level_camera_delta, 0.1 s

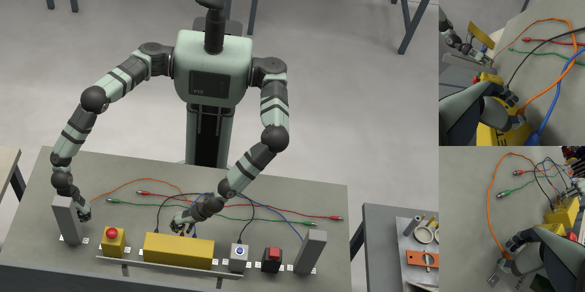R -391 1679 914, -38 91 -19, 92 37 -7, 26, tips 15 22 105, 20 60 106, 5 61 105, -9 36 49. L -12 1677 874, -4 97 -23, 99 1 -15, 26, tips 12 -20 105, 20 -58 106, 5 -58 106, -8 -35 49. Base. Camera 1740, 6 80 60, 100 -7 0

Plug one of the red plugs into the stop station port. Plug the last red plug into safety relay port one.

R513476527498507498504t497497500i500501500m501500500r501498505 L528474525500492500504t500501500i500498500m500498500r500502505 B500500500
